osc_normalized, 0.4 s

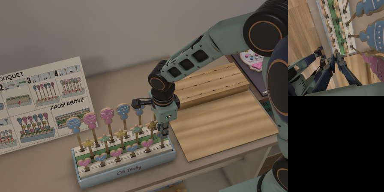R 377 223 165, 1 0 -100, 100 1 1, 8. Base. Camera -210 452 1095, 62 -18 -76, -32 -95 -3

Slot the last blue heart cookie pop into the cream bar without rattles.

[0.003, 0.000, -0.060, 0.000, 0.000, 0.000, 0.90, 0.000, 0.000, 0.000]
